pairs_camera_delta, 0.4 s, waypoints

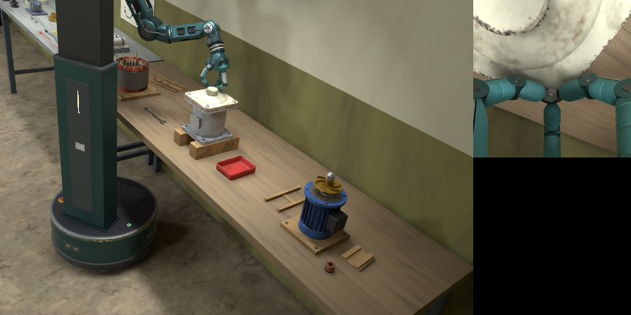R -92 -290 1964, -14 85 51, -62 -48 62, 18, tips 0 -17 136, 15 9 136, -15 9 136. Base. Camera 986, 13 -85 -51

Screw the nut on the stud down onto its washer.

position x=+2 y=+1 z=+0 rotation rx=-3.4 ry=+17.9 rz=+10.3 grip=-1 thumb thumb_x=+0 thumb_y=+1 thumb_z=+0 index index_x=+0 index_y=+0 index_z=+0 middle middle_x=+0 middle_y=+0 middle_z=+0 | base forward=+0 left=+0 turn_left=+0.0
